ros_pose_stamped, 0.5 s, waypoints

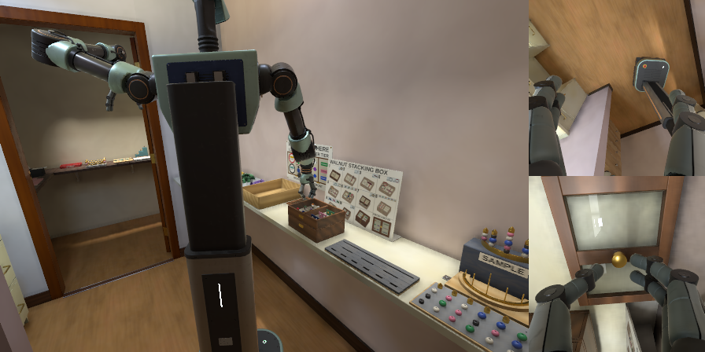R 520 -406 62, 2 -4 -100, 51 -86 5, 32, tips 0 -25 145, 12 24 146, -12 24 147. L 385 488 612, 0 0 -100, 0 -100 0, 126, tips 0 75 145, 12 -74 147, -12 -74 147. Base. Camera -833 -163 569, 97 0 -26, -1 -100 -5
right_pose: {position: {x: 0.5201, y: -0.4057, z: 0.0624}, orientation: {x: 0.964, y: 0.266, z: 0.007, w: 0.022}}
right_gripper: {position: 0.0318}
right_thumb: {thumb_x: 0.0000, thumb_y: -0.0249, thumb_z: 0.1455}
right_index: {index_x: 0.0115, index_y: 0.0240, index_z: 0.1464}
right_middle: {middle_x: -0.0115, middle_y: 0.0239, middle_z: 0.1468}
left_pose: {position: {x: 0.3851, y: 0.4884, z: 0.6121}, orientation: {x: 1.000, y: 0.000, z: -0.001, w: 0.000}}
left_gripper: {position: 0.1261}
left_thumb: {thumb_x: 0.0000, thumb_y: 0.0751, thumb_z: 0.1454}
left_index: {index_x: 0.0115, index_y: -0.0741, index_z: 0.1465}
left_middle: {middle_x: -0.0115, middle_y: -0.0741, middle_z: 0.1465}
base: {forward: 0.0000, left: 0.0000, turn_left: 0.000}

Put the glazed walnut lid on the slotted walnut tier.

right_pose: {position: {x: 0.5213, y: -0.4064, z: 0.0346}, orientation: {x: 0.964, y: 0.266, z: 0.007, w: 0.022}}
right_thumb: {thumb_x: 0.0000, thumb_y: -0.0248, thumb_z: 0.1453}
right_index: {index_x: 0.0115, index_y: 0.0243, index_z: 0.1464}
right_middle: {middle_x: -0.0115, middle_y: 0.0239, middle_z: 0.1465}
left_pose: {position: {x: 0.3852, y: 0.4883, z: 0.6122}, orientation: {x: 1.000, y: 0.000, z: 0.000, w: 0.001}}
